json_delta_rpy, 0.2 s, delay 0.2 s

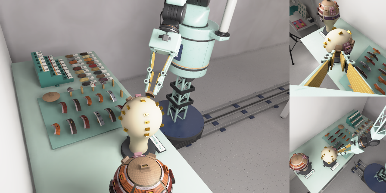R 593 433 270, 48 40 -78, 64 -77 0, 22. Camera 1041 1067 788, -44 -68 -59, -87 49 8

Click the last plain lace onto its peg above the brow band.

{"arm": {"position": {"x": 5.8, "y": 4.3, "z": -6.5}, "grip": 0.00}}
